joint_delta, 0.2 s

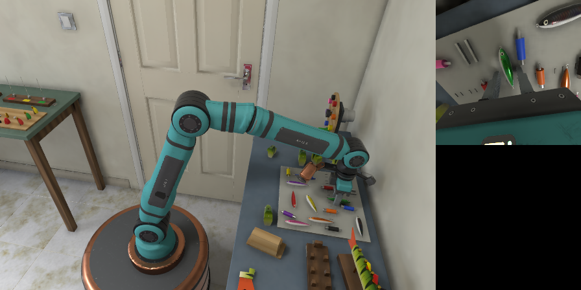R joints -10 15 94 0 71 -168, 786 124 22, 0 0 -100, -4 -100 0, 34. Base. Camera 518 -733 875, -18 77 -61, 97 22 0

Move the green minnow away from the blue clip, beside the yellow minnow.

R500500500500500500466 B500500500
